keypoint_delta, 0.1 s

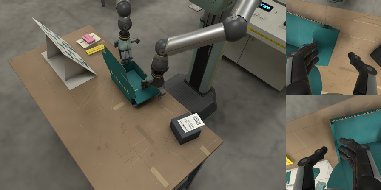R -111 944 1005, -9 99 -13, 45 -7 -89, 31, tips 0 -25 145, 23 25 147, 0 24 146, -23 24 146. L 61 937 753, -9 99 9, 72 13 -68, 80, tips 0 50 145, 23 -48 147, 0 -48 147, -23 -48 147. Base. Camera 1053, 1 79 61, 100 -1 0

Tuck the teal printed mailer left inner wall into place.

R470497499536502497524498503t500500500i500500500m500500500r500500499 L487505499493500502502500498t500500500i500500500m500500500r500500500 B500500500
